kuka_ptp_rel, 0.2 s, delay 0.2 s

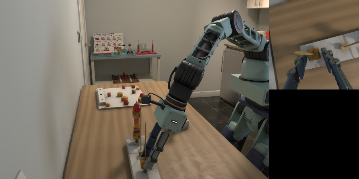R joints -30 65 19 53 -43 51 61, 664 413 86, 41 -1 -91, -2 -100 0, 44. Torso joints 404. Base. Camera 793 1010 504, -14 -94 -31, -99 15 -1

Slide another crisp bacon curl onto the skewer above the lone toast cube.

PTP_REL {A1 -0.42, A2 -3.00, A3 -0.69, A4 5.17, A5 -0.26, A6 -1.59, A7 2.51}
